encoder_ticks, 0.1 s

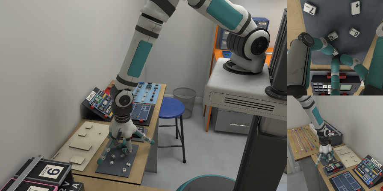R joints -40 48 108 -6 23 84, 441 312 15, 3 -3 -100, 79 -62 4, 20, tips 0 -18 133, 113 -36 129, 11 15 133, -10 15 133, -113 -37 129. Torso joints 749. Base. Camera 86 924 637, 35 -81 -47, -92 -40 0
1588,2595,3279,1981,2313,3004,20,0,-18,133,113,-36,129,11,15,133,-10,15,133,-113,-37,129,749,0,0,2048

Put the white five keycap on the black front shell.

1588,2604,3277,1979,2305,3006,20,0,-18,133,113,-36,130,11,14,133,-10,15,133,-112,-37,129,749,0,0,2048
